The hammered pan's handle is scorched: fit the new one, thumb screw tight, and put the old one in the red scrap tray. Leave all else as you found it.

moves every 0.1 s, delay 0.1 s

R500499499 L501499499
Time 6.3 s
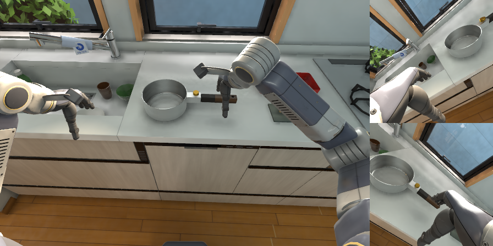C550 R532600358500600500499500600096t515488623i521606624m504606625r487607622l472604602e595586302 L426602338500600500501500400096t515512623i521394624m504394625r487393622l472396602e394602264

R500497499 L501497499
R501492499e500493500 L500492499e500492501
R501485499e500485499 L500484499e501485500
R501478499e500479500 L500478499e500479501
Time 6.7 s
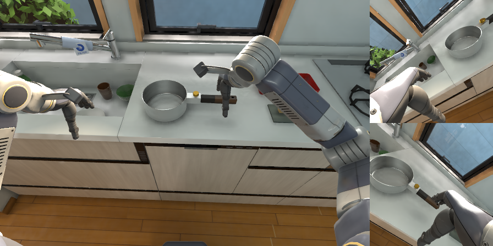C550 R532599358500600500499500600096t515488623i521606624m504606625r487607622l472604602e594586302 L426602338500600500501500400096t515512623i521394624m504394625r487393622l472396602e394603264

R500474498e499477502 L501474498e499476504
R500476498e499478502 L501476499e499478503
R500480499e500481500 L501480499e500480501
R501480499e500481500 L500480499e500480500
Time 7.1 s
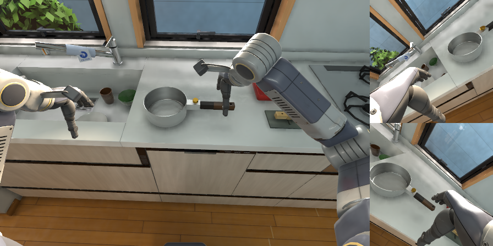C550 R532598358500600500499500600096t515488623i521606624m504606625r487607622l472604602e594586302 L426600338500600500501500400096t515512623i521394624m504394625r487393622l472396602e393602265

R501479499e500480500 L500479499e500479501
R501480499e500480500 L500479499e500480501
R501480499e500481500 L501480499e501481501
R501481499e500481500 L501481499e501481500
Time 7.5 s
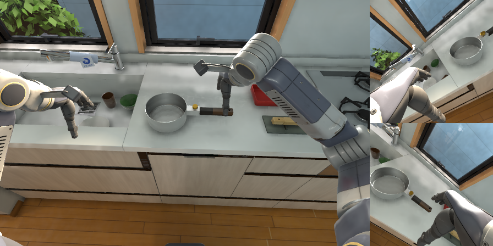C550 R532598358500600500499500600096t515488623i521606624m504606625r487607622l472604602e594586302 L426600338500600500501500400096t515512623i521394624m504394625r487393622l472396602e393602265

R500484499e500483499 L501484499e501483498
R500491499e500488498 L500490498e502489496
hold
L501500499
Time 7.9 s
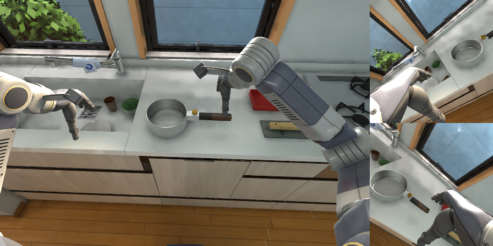C550 R532600358500600499499501600096t515488623i521606624m504606625r487607622l472604602e594586302 L426602338500600500501500400096t515512623i521394624m504394625r487393622l472396602e394603264

hold
hold
hold
B502498500
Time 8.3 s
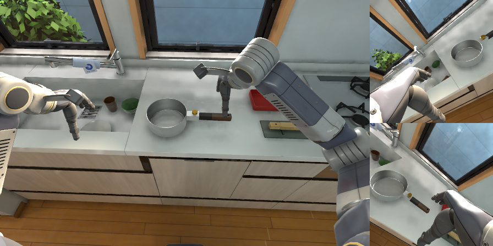C550 R532600358500600499499501600096t515488623i521606624m504606625r487607622l472604602e595586301 L426602338500600500501500400096t515512623i521394624m504394625r487393622l472396602e394603263

B510492499
B520483497
B529475496
B537469496
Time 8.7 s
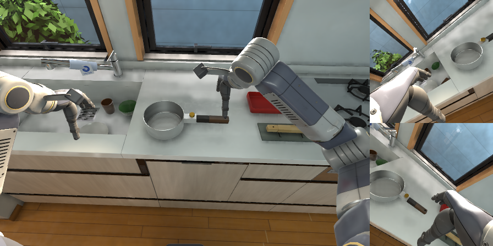C550 R532599359501600500499500600096t515488623i521606624m504606625r487607622l472604602e595586302 L427602339501600500501500400096t515512623i521394624m504394625r487393622l472396602e395603264

B542464495
B545462494
B546461494
B544463495
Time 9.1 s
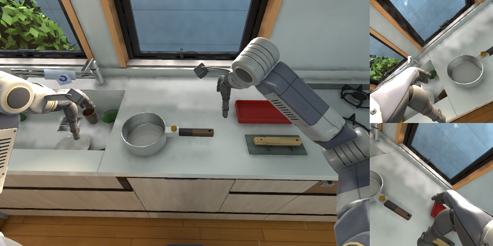C550 R532600358500600499499501600096t515488623i521606624m504606625r487607622l472604602e592586299 L426602338500600500501500400096t515512623i521394624m504394625r487393622l472396602e391603261

B539466495
B533472496
B526479497
B516487498
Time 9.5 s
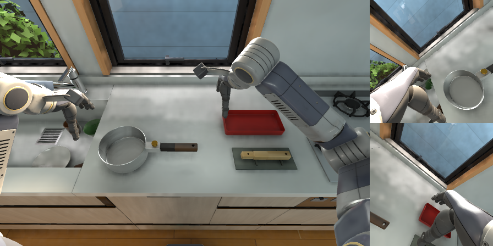C550 R531600357500600499499501600096t515488623i521606624m504606625r487607622l472604602e592586299 L426602337500600500501500400096t515512623i521394624m504394625r487393622l472396602e392603261

B506494499
hold
hold
hold
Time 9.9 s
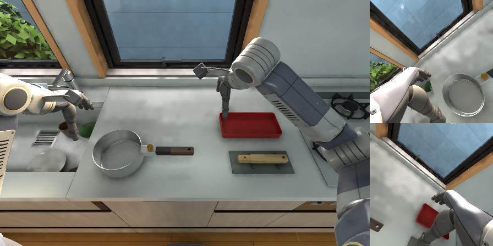C550 R531600357500600500499500600096t515488623i521606624m504606625r487607622l472604602e595586301 L426602337500600500501500400096t515512623i521394624m504394625r487393622l472396602e394603263

hold
hold
R502500500
hold
